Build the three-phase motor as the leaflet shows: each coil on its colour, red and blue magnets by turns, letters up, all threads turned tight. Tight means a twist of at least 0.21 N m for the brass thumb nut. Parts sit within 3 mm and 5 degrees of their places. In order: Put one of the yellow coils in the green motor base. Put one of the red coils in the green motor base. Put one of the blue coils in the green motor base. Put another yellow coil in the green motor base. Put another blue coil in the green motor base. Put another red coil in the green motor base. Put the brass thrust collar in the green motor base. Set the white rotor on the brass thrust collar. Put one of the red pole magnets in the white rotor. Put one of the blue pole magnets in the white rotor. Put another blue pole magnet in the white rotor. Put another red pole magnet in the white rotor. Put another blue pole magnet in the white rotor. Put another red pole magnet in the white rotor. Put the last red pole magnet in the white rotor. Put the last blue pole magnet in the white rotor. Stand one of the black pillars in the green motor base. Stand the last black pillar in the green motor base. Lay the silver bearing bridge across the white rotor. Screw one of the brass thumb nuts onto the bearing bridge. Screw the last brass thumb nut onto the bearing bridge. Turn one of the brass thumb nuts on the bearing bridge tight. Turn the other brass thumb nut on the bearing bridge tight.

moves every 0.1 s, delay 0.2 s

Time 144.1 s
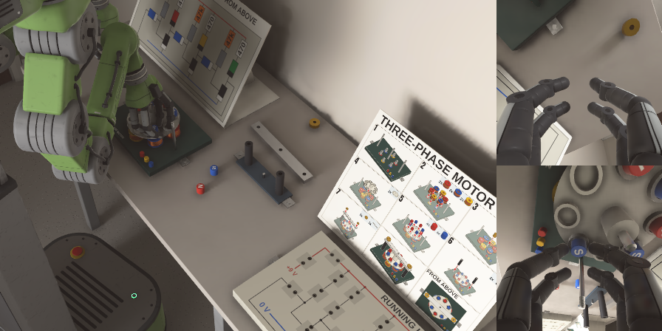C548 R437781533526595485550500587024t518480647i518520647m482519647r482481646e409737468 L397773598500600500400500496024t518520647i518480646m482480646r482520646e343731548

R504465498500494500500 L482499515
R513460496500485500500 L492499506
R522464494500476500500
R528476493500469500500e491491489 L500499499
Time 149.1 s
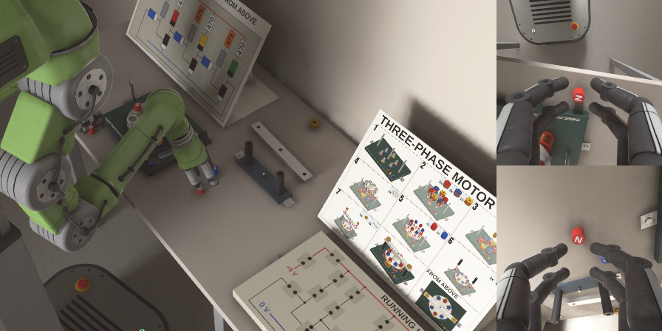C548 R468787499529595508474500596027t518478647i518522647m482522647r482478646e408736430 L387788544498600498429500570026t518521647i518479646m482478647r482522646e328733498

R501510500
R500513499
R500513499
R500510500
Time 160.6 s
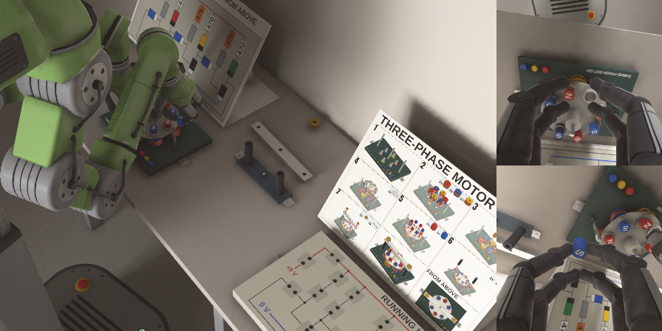C548 R455761526512595528408501538014t518486646i518516646m482506642r482494643e418732445 L418774538499600499431501572024t518520647i518480647m482480647r482520646e347730511

R450506529501453501500 L454500546
R453514528500456501500 L459500541
R459526524500462501500 L470500530502500500500
R468534518501470501500 L483500517
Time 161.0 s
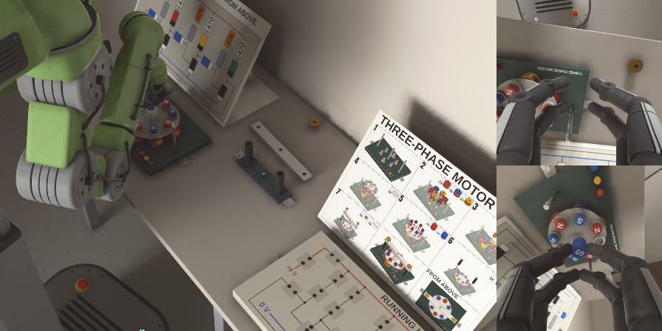C548 R431761540490596527407501464014t518486646i518516646m482506642r482494643e421730454 L398773559501600499431501572024t518520647i518480647m482480647r482520646e342728509

R480529511501481501500 L493500507501500501500
R489518505501490501500
R496508501
R499503499
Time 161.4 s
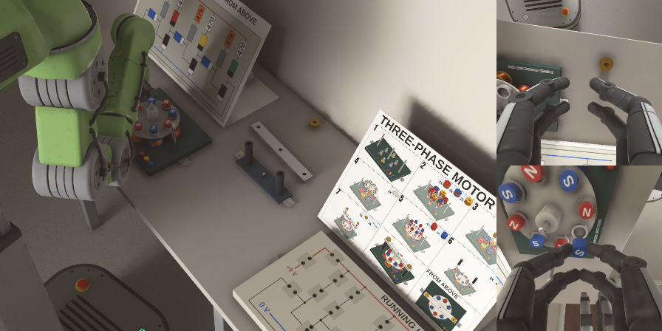C548 R417773549479596520430500428014t518486646i518516646m482506642r482494643e421732462 L389773568501600500431501572024t518520647i518480647m482480647r482520646e342728509

hold
L499500499
R500500499
R501505498502500503500
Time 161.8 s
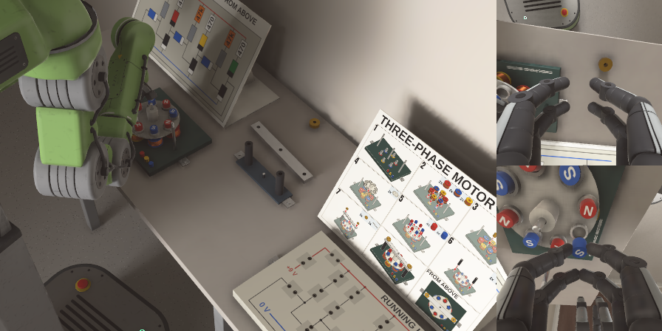C548 R416775549478596520433500426014t518486646i518516646m482506642r482494643e421732462 L389773567500600500431500572024t518520647i518480647m482480647r482520646e342728509

R503510497503500505500
R503510497502500504500
R501505498
R500503499
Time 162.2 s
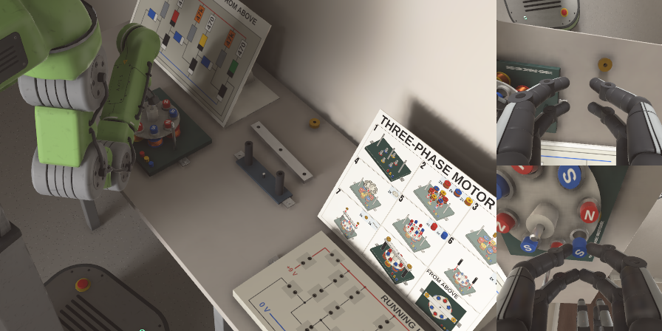C548 R417777549475594522433499426014t518486646i518516646m482506642r482494643e421733461 L389773568500600500431500572024t518520647i518480647m482480647r482520646e342728509

R500504499
R500504499
R500504499
R499504499
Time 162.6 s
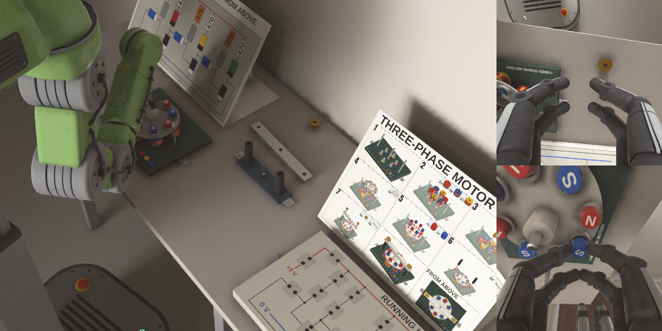C548 R417779549473594522433498426014t518486646i518516646m482506642r482494643e421734460 L389773568500600500431500572024t518520647i518480647m482480647r482520646e342728509

R499504499500501500500
R500502503500508500500
R501500507501515500500
R501499509501518500500
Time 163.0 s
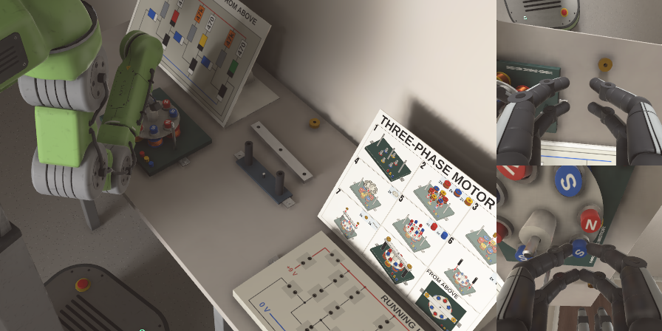C548 R417781549473594522432498427014t518486646i518516646m482506642r482494643e421735460 L389773568500600500431500572024t518520647i518480647m482480647r482520646e342728509

R501499509500517500500
R501499505500511500500 L500499499
hold
R500500499
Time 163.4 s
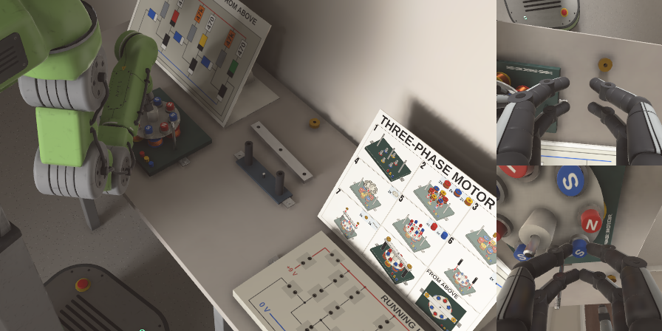C548 R418781553479594528416498445014t518486646i518516646m482506642r482494643e421736460 L389773568500600500431500572024t518520647i518480647m482480647r482520646e342728509

hold
Rt500510496i500485494m500493497r500507497 Lt500502500i500498500m500498500r500502500
Rt500504499i500495498m500498499r500502499 Lt500506500i500494500m500494500r500506500
Rt500499500i500501500m500501500r500499500
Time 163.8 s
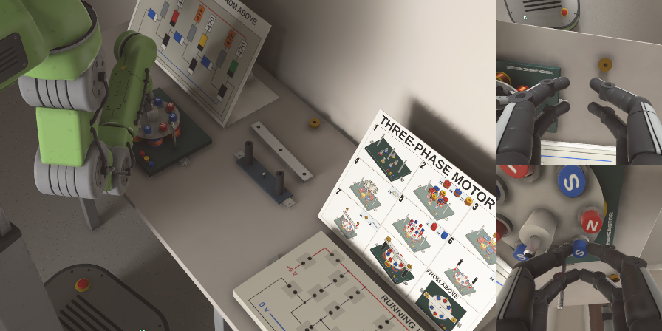C548 R418781553480594529415498447014t518486646i518516646m482506642r482494643e421736460 L389773567500600500431500572024t518520647i518480647m482480647r482520646e342728509

Rt500499500i500501500m500501500r500499500
Rt500498500i500501500m500502500r500498500
Rt500498500i500502500m500502500r500498500
Rt500496500i500503500m500503500r500497500
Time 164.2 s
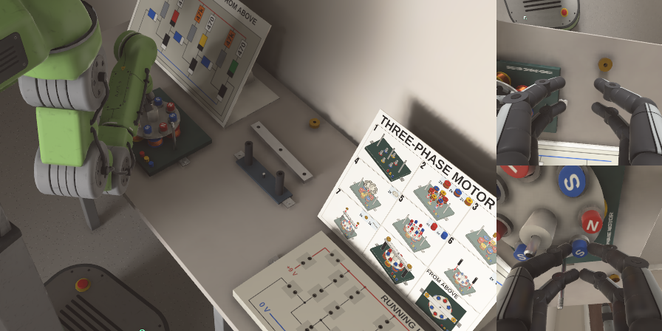C548 R418781553480594529416498446019t518484647i518518647m482508643r482492643e421736460 L389773568500600500431500572036t518526647i518474647m482474647r482526647e342728509

Rt500497500
Ri500501500m500507502r500494502
Rm500508503r500493503
R499499499m500508503r500493503
Rr500495502 L503499502
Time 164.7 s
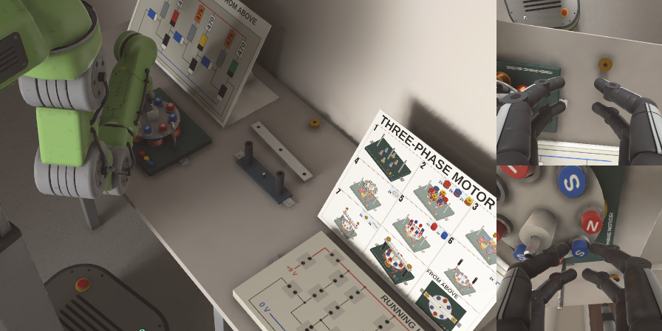C548 R418781553480594529416498446024t518480647i518521647m482512644r482487644e421736460 L389773568500600500431500572036t518526647i518474647m482474647r482526647e342728509

R498499498m500503501r500496501 L507499508
R499495498501501499500m500502501 L516499520
R500488499 L521499534
R502475499500501499500 L516499547
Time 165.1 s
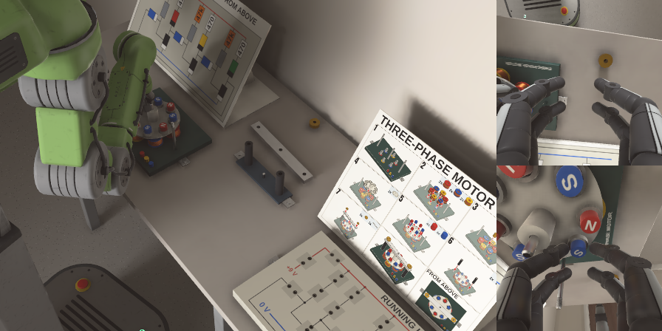C548 R417781553480594529415499447024t518480647i518521647m482519646r482481646e421736459 L391773570500600500431500572036t518526647i518474647m482474647r482526647e343728511

R507465497499503499500 L504498554
R520464492498509498500 L488498551
R534470485496516498500 L477498542
R549482479493524498500 L479499526
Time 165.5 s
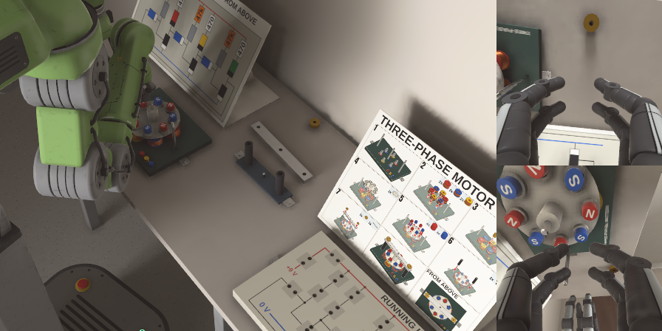C548 R420770552483594530413500450024t518480647i518521647m482520647r482480646e421734460 L396773590500600499431501572036t518526647i518474647m482474647r482526647e354726526

R561492474491529498500 L487499513
R568498472490532498500 L494499504
R571500472490533498500
R572500473490533499500
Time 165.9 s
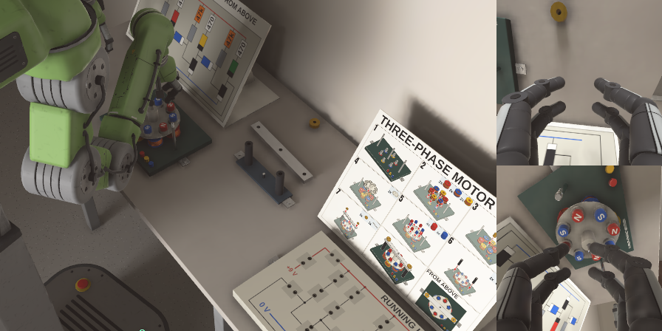C548 R438764545493596526403499477024t518480647i518521647m482520647r482480646e423731459 L389773600500600499431501572036t518526647i518474647m482474647r482526647e354725533

R571501473490533501500
R570503473490533502500
R568508473491532502500
R559518476492527502500
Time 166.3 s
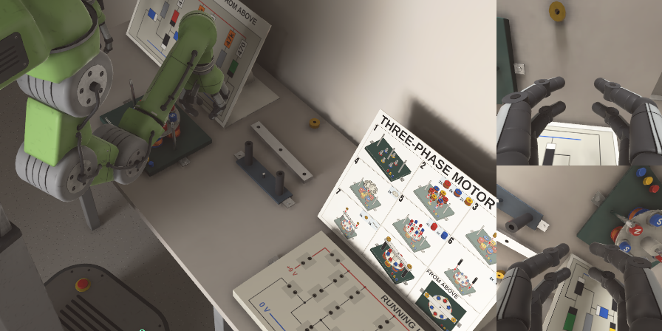C548 R471764532502599512404498530024t518480647i518521647m482520647r482480646e428728463 L389772600500600500431500572036t518526647i518474647m482474647r482526647e354725533

R547526480494522502500e523500510
R530523487496514501500
R515515493498507500500
R505507496
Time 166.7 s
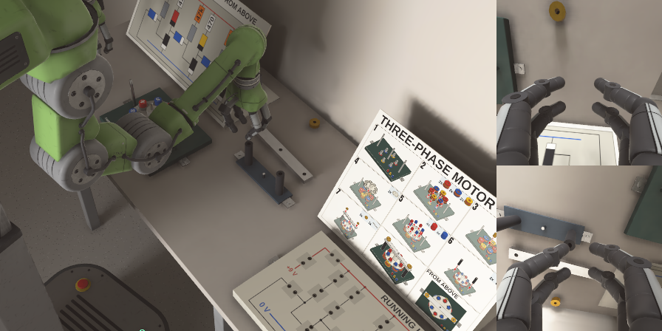C548 R493772523500600501421499561024t518480647i518520647m482520647r482480646e439726468 L389772600500600500431500572036t518526647i518474647m482474647r482526647e354725533

R500502498500501499500
hold
hold
R501504501t500498500i500501500m500502500r500498500
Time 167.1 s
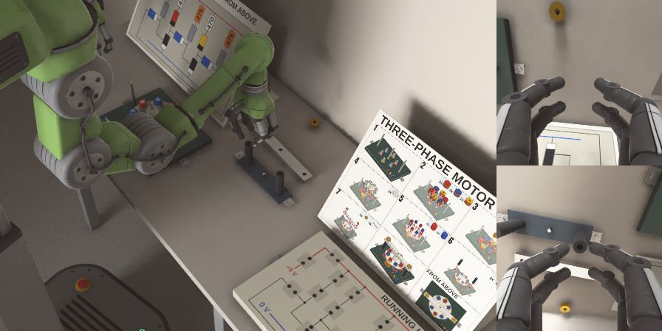C548 R496775522500600500424500564024t518480647i518520647m482520647r482480646e441727469 L389772600500600500431500572036t518526647i518474647m482474647r482526647e354725533

R501509503
R501512503
R500513501
R499511499
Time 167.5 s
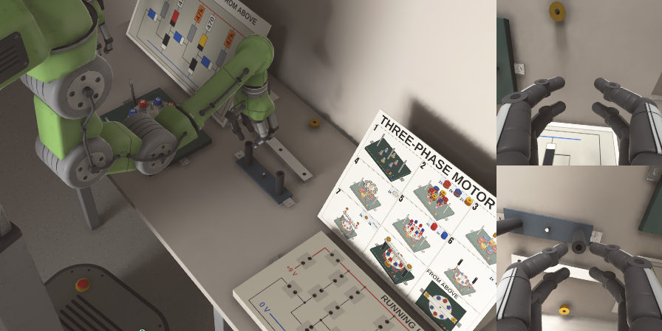C548 R496778523500600500424500564027t518479647i518521647m482521647r482479647e442728469 L389772600500600500431500572036t518526647i518474647m482474647r482526647e354725533

R500508499
hold
hold
hold
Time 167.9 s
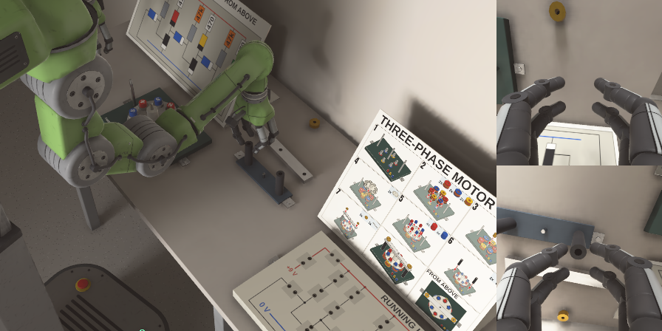C548 R496782523500600500424500564027t518478647i518521647m482521647r482478647e442729469 L389772600500600500431500572036t518526647i518474647m482474647r482526647e354725533

R499500499t500506500i500495500m500495500r500505500
hold
Rt500506500i500495500m500495500r500505500
Rt500504500i500495500m500495500r500505500
Rt500504498i500495498m500496498r500504498
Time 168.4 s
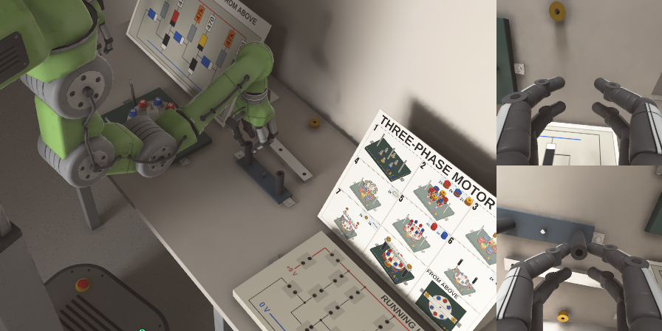C548 R496782523500600500424500564020t518483647i518518647m482518647r482481647e441730469 L389772600500600500431500572036t518526647i518474647m482474647r482526647e354725533

Rt500510496i500485494m500487495r500513495
Rt500516492i500477489m500480490r500520490
Rt500517492i500475488m500480490r500519490
R499496499m500487493r500513493
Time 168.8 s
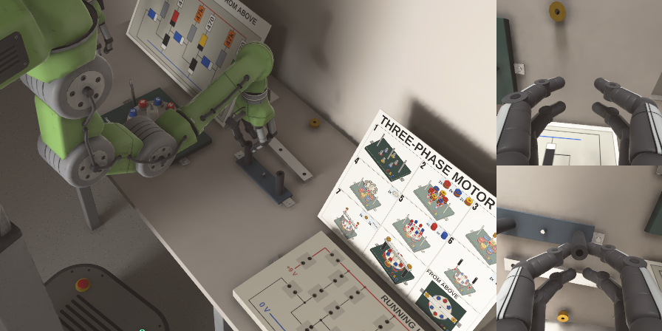C548 R496782523500600500424500564015t518485646i518516646m482512645r482488645e441730469 L389772600500600500431500572036t518526647i518474647m482474647r482526647e354725533

R499491499t500517492i500475488m500486493r500514493
R499480500t500518492
R497464501
R488452506
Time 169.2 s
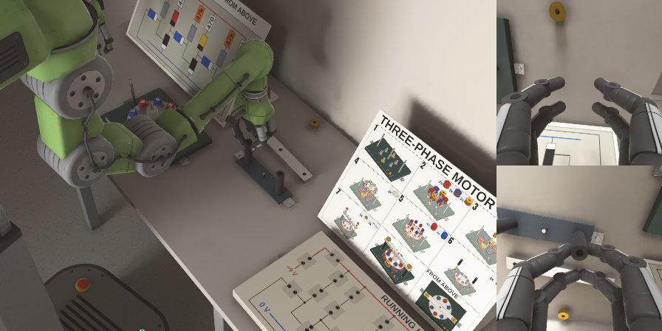C548 R496780523500600500423500564013t518486646i518515646m482505642r482494642e441729469 L389772600500600500431500572036t518526647i518474647m482474647r482526647e354725533

R476446514
R460449524t500517493i500475489m500487494r500513494
R445456533500501500500
R434470539
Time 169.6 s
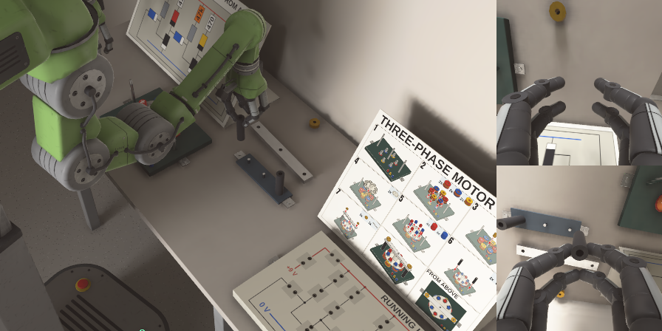C548 R490760527501600501424500564013t518487646i518515646m482505642r482494642e441722471 L389772600500600500431500572036t518526647i518474647m482474647r482526647e354725533

R430485542500501501500t500515493i500478490m500489495r500511495
R429495543500501501500t500513494i500480491m500491496r500509496
R429499543500502501500t500512495i500482492m500493497r500507497
R429500543i500483493m500494497r500506497
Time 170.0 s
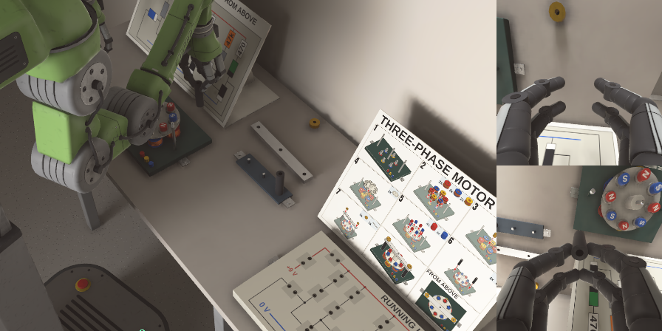C548 R463750544501600500424501566013t518486646i518515646m482505643r482494643e434715477 L389772600500600500431500572036t518526647i518474647m482474647r482526647e354725533

R429499542t500511496r500506498
R435499538501501501500i500484494m500495498r500505498
R445499531t500510496i500485494
R461499521501501501500i500486495m500496499r500504499
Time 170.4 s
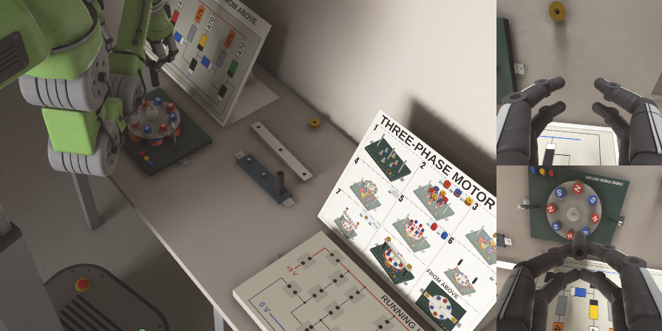C548 R438750560501600500425501567013t518486647i518515646m482506643r482494643e426715489 L389772600500600500431500572036t518526647i518474647m482474647r482526647e354725533

R477499512t500509496i500487495m500497499r500503499
R490499504r500502499
R497499500t500508497i500488496m500498499
Ri500489496m500499499r500501499
